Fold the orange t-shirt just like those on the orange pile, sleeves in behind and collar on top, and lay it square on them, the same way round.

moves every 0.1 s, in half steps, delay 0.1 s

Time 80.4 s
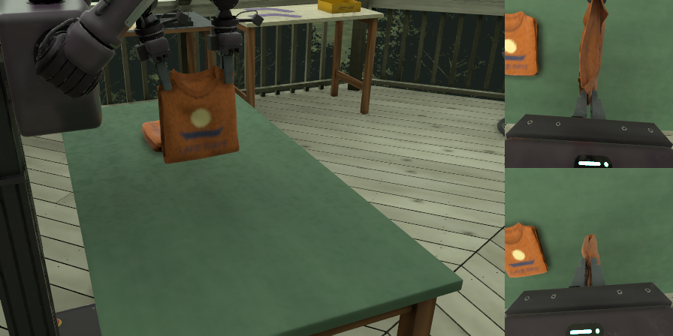C526 R487599588502600495538494408008e466513519 L450598572521598503538494408006e413510639

hold
L496498501
R496500501
hold
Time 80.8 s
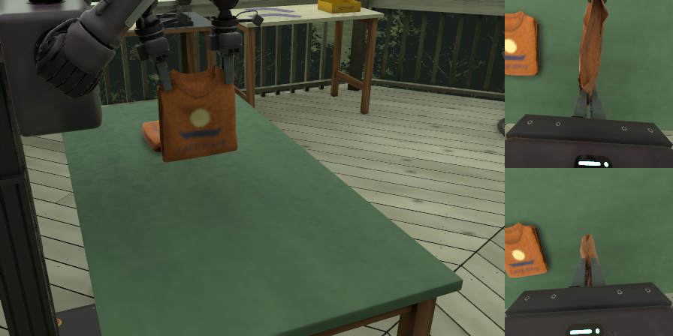C526 R487599588502600495538495408008e466513519 L450598573521598503538494408006e412510639

hold
hold
R497498497
hold
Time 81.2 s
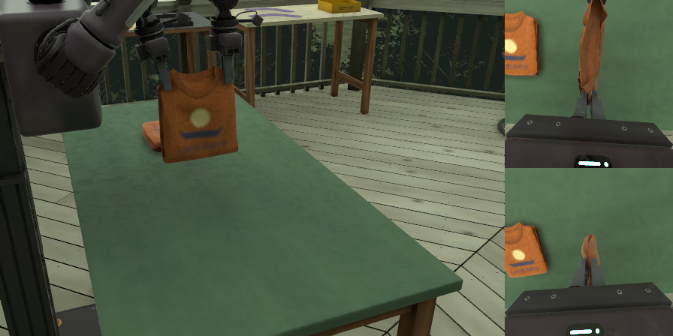C526 R487599588502600495538495408008e466513519 L450598573521598503538494408006e412510639

hold
hold
hold
hold
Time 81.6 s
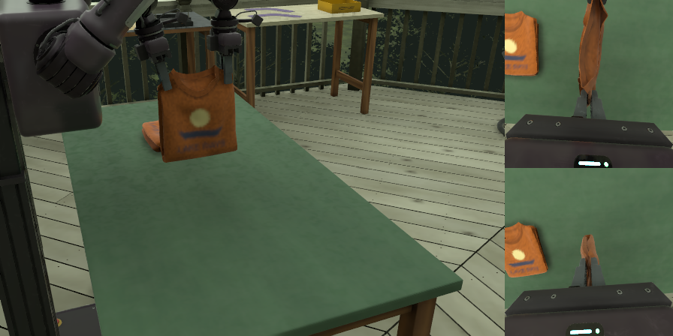C526 R487599588502600495538495408008e466513519 L450598573521598503538494408006e412510639

hold
hold
hold
hold
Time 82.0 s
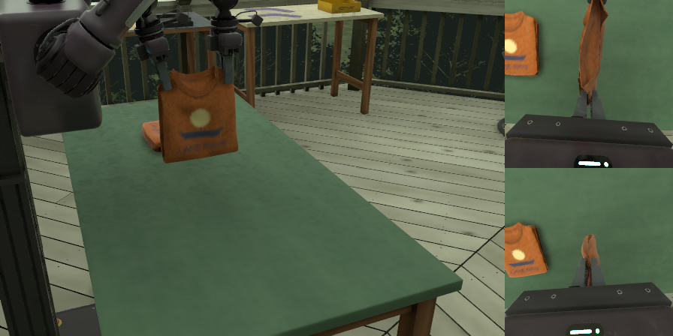C526 R487599588502600495538495408008e466513519 L450598573521598503538494408006e412510639

B499506500
B497517500
B496529500
B494540501
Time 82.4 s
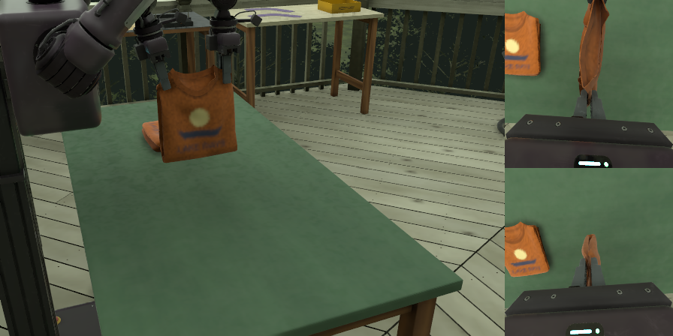C526 R485599590502600496538495408008e464513522 L448598575521598503538495408006e411510642

L492498509 B493549501
B492554501
B491556501
B491556501
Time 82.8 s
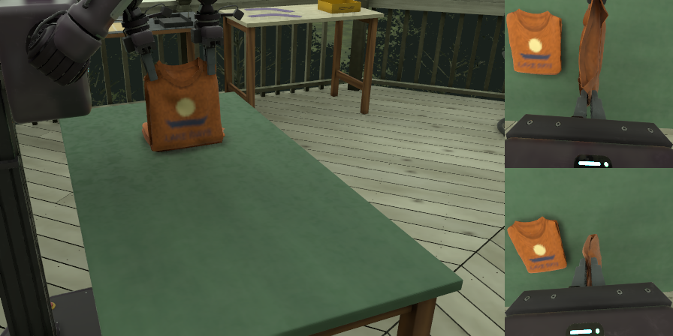C526 R471599615502600495539494408008e451513545 L434598599521598503538494408006e397510665

B492553501
B493548501
B494540501
B496530500
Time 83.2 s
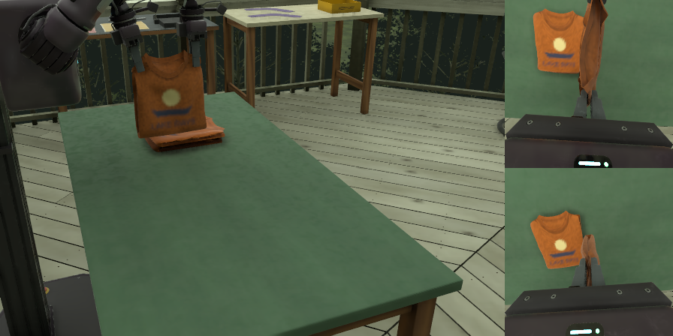C526 R461599632502600495539494408008e442513561 L424598617521598503539494408006e388510680

B497518500
hold
hold
hold
